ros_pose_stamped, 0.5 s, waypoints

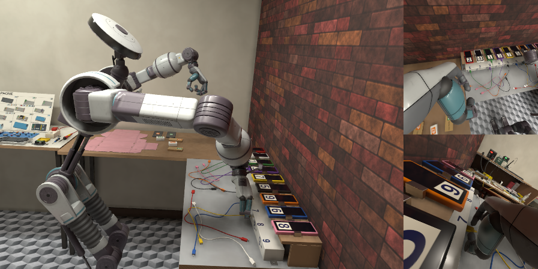R 692 -217 21, 7 -15 -99, -9 -99 14, 10, tips 24 37 133, 26 80 136, 9 54 89. L 454 484 419, -34 -48 -81, -91 -6 42, 9, tips 24 -37 133, 26 -80 135, 9 -54 93. Base. Camera 435 -1366 707, 4 96 -28, 100 -2 6
right_pose: {position: {x: 0.6917, y: -0.2169, z: 0.0211}, orientation: {x: 0.996, y: -0.043, z: 0.039, w: 0.073}}
right_gripper: {position: 0.0098}
right_thumb: {thumb_x: 0.0236, thumb_y: 0.0367, thumb_z: 0.1332}
right_index: {index_x: 0.0260, index_y: 0.0795, index_z: 0.1357}
right_middle: {middle_x: 0.0086, middle_y: 0.0543, middle_z: 0.0888}
left_pose: {position: {x: 0.4536, y: 0.4835, z: 0.4192}, orientation: {x: 0.727, y: -0.612, z: 0.026, w: 0.310}}
left_gripper: {position: 0.0095}
left_thumb: {thumb_x: 0.0242, thumb_y: -0.0370, thumb_z: 0.1332}
left_index: {index_x: 0.0260, index_y: -0.0797, index_z: 0.1349}
left_middle: {middle_x: 0.0087, middle_y: -0.0541, middle_z: 0.0926}
base: {forward: 0.0000, left: 0.0000, turn_left: 0.000}

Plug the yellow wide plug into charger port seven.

right_pose: {position: {x: 0.6842, y: -0.2158, z: 0.0201}, orientation: {x: 0.998, y: -0.054, z: 0.016, w: 0.040}}
right_gripper: {position: 0.0090}
right_thumb: {thumb_x: 0.0234, thumb_y: 0.0373, thumb_z: 0.1332}
right_index: {index_x: 0.0263, index_y: 0.0799, index_z: 0.1358}
right_middle: {middle_x: 0.0086, middle_y: 0.0547, middle_z: 0.0925}
left_pose: {position: {x: 0.4539, y: 0.4831, z: 0.4191}, orientation: {x: 0.727, y: -0.613, z: 0.026, w: 0.308}}
left_gripper: {position: 0.0097}
left_thumb: {thumb_x: 0.0244, thumb_y: -0.0375, thumb_z: 0.1331}
left_index: {index_x: 0.0253, index_y: -0.0803, index_z: 0.1347}
left_middle: {middle_x: 0.0087, middle_y: -0.0541, middle_z: 0.0928}
base: {forward: -0.0001, left: 0.0002, turn_left: 0.000}
